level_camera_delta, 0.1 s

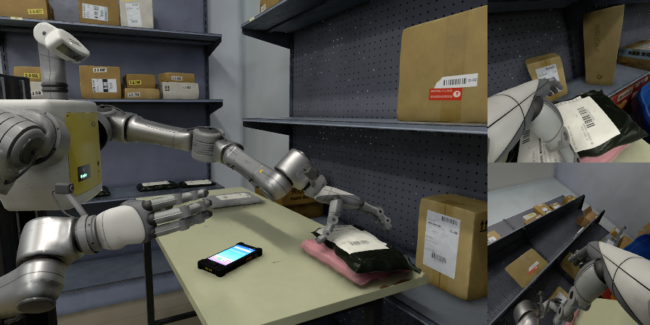R -113 160 607, 72 -7 69, 66 -23 -71, 104, tips 9 -10 133, 25 112 135, 7 113 135, -11 113 131. L 270 309 794, 16 89 -42, -98 8 -19, 104, tips 6 37 116, 25 -139 115, 6 -140 115, -11 -140 112. Camera 370, 0 15 99, 100 1 0

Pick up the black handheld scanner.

R500500500500500500500 L496499499t500501499i500500500m500500500r500500500
